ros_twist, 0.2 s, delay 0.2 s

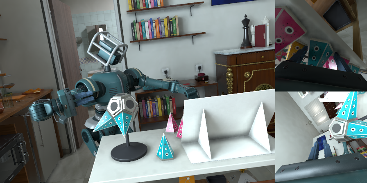R 467 -468 322, 40 91 11, -21 21 -95, 16. L 670 142 25, 61 -30 -73, 27 95 -16, 88. Base. Camera 1257 -994 512, -68 70 -21, 73 67 -12

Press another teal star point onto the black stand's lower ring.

right_twist: {linear: {x: 0.000, y: 0.000, z: 0.000}, angular: {x: 0.00, y: 0.00, z: 0.00}}
right_gripper: {position: 0.000}
left_twist: {linear: {x: 0.000, y: -0.001, z: 0.002}, angular: {x: 0.00, y: 0.00, z: 0.00}}
left_gripper: {position: 0.048}
cmd_vel: {linear: {x: 0.000, y: 0.000}, angular: {z: 0.00}}
